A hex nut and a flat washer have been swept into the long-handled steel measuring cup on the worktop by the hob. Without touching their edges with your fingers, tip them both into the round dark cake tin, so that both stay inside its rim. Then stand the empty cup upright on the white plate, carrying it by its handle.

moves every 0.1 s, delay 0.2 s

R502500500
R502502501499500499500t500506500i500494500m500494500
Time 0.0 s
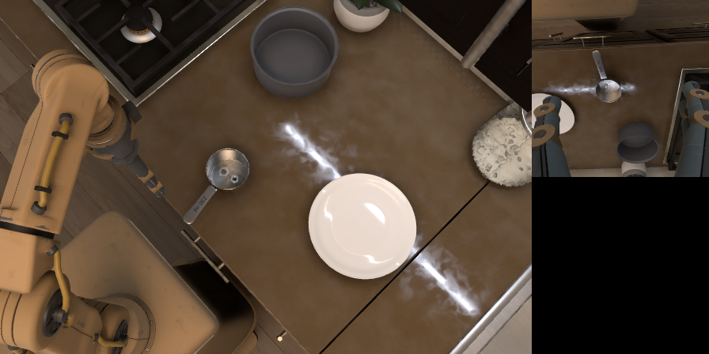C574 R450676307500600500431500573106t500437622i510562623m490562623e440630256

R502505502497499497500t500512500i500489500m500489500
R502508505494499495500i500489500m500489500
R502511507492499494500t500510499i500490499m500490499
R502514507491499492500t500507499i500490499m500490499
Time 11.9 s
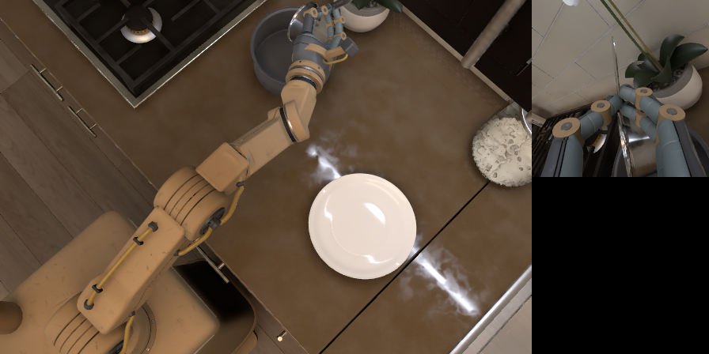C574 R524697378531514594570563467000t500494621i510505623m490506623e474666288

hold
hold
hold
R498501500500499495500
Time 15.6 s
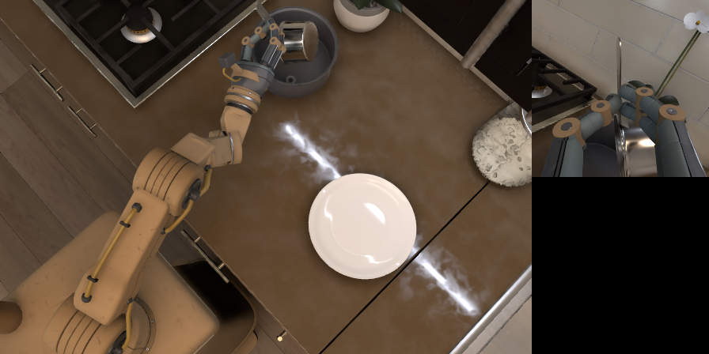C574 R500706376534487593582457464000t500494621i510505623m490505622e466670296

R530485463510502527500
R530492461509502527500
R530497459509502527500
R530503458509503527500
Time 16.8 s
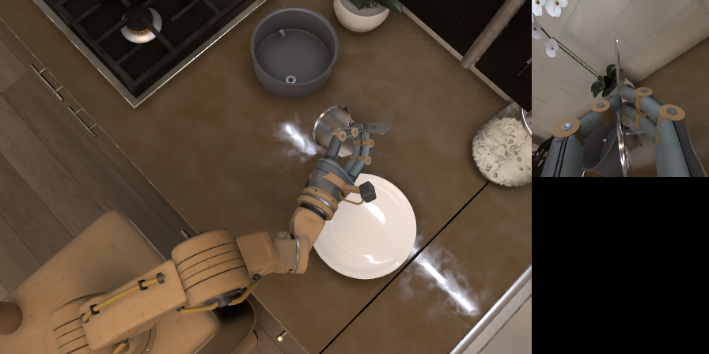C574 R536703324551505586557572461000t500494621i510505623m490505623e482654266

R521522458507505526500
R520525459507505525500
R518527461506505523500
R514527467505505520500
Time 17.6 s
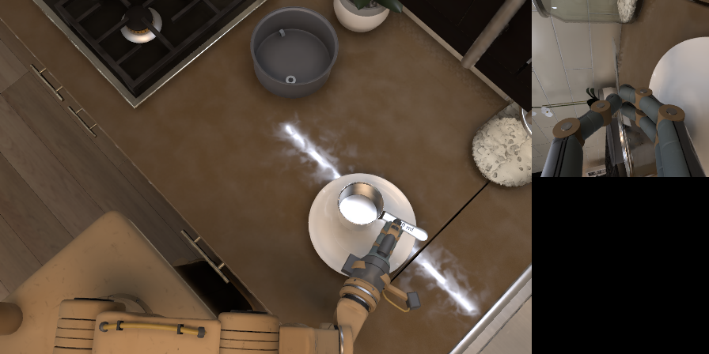C574 R553726289550526583489597476000t500494621i510505623m490505623e493669244

R501511500
R500508500
R500505500
hold
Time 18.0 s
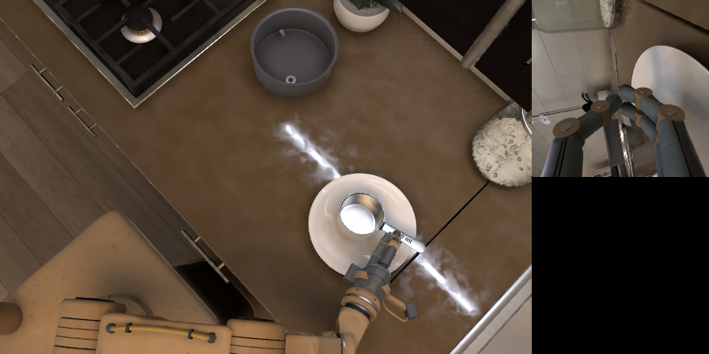C574 R553732288550527582486596477000t500494621i510505623m490505623e494673244

hold
hold
hold
hold
R501501501
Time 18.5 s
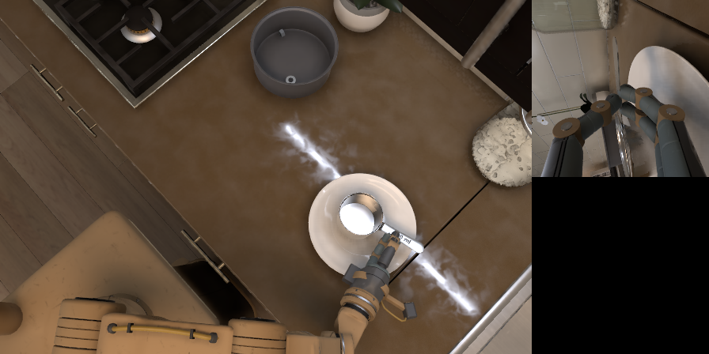C574 R553733288550527582486596477000t500494621i510505623m490505623e494674244

hold
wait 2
R500500500498500502500t500510495i500491496m500491496
R500500500496501503500t500499500i500499500m500499500
R500500501495501503500i500501500m500501500
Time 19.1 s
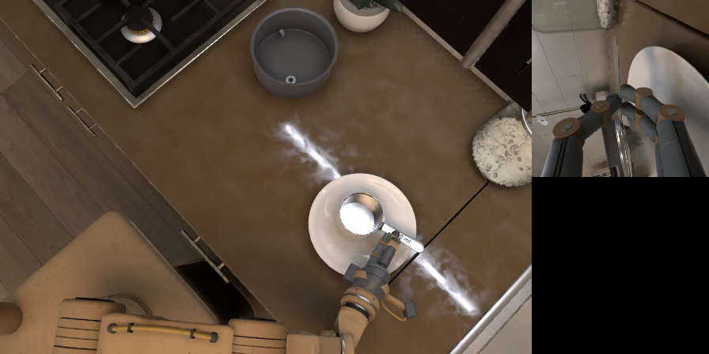C574 R553733288550528582485596476000t500494621i510505623m490505623e494674244

R501499501496500502500t500499500i500502500m500502500
R501500500497500502500t500499499i500502499m500502499
R500500500498500502500t500498499i500502499m500502499
R499500498t500491500i500509499m500509499
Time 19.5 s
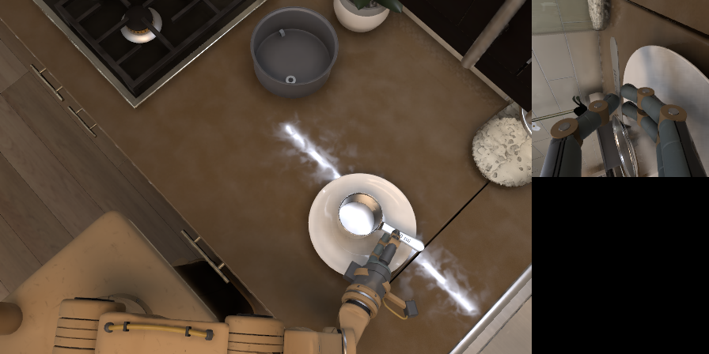C574 R553733288550534580482594471001t500492622i510507624m490508624e493671245

R497500496
R495500492499500500500t500494501i500506500m500506500
R492499487
R490496482
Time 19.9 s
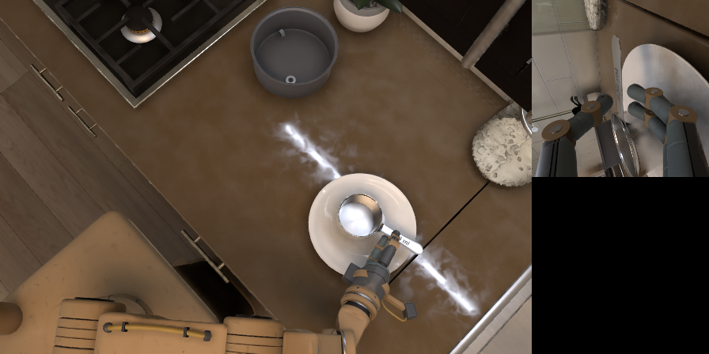C574 R552733287549536579480593470015t500485622i510514623m490514623e493670245

R488492480t500496500i500504500m500504500
R488482480t500491500i500509500m500509500
R489471481t500487500i500513500m500513500
R491463485
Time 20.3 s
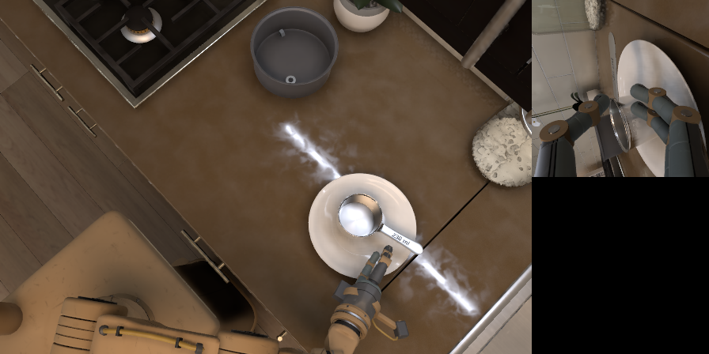C574 R547730279550537579481593469020t500482622i510517623m490517623e491666240

R494461490
R497475495
hold
hold
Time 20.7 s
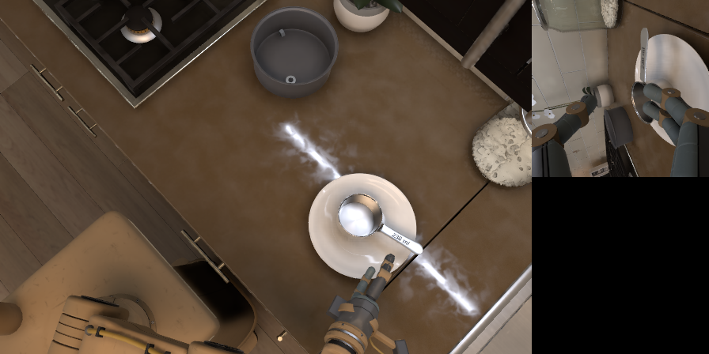C574 R544715273550537579480593469043t500471622i510528623m490528623e484654237

hold
hold
hold
hold
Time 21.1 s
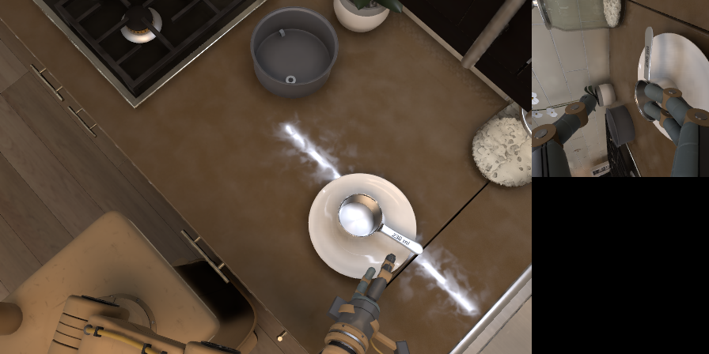C574 R544714273549537579481593469044t500470622i510529623m490529623e483653237

hold
hold
hold
hold
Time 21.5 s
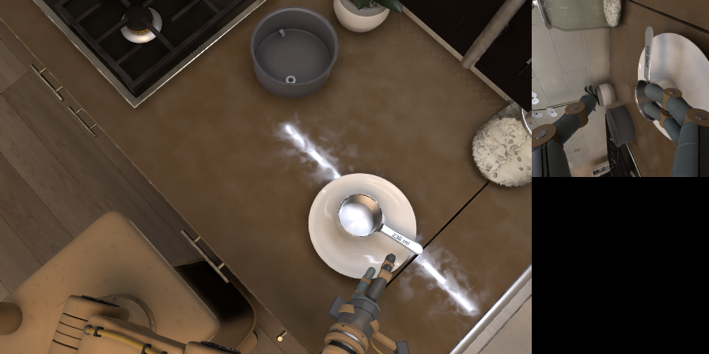C574 R544714273549537579481593469044t500470622i510529623m490529623e483653237

hold
hold
hold
hold
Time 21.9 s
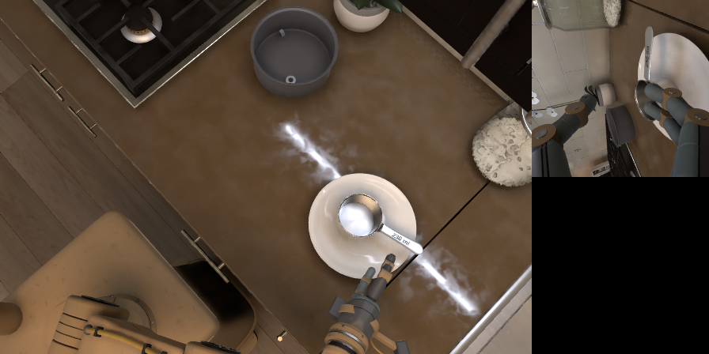C574 R544714273549537579481593469044t500470622i510529623m490529623e483653237

done
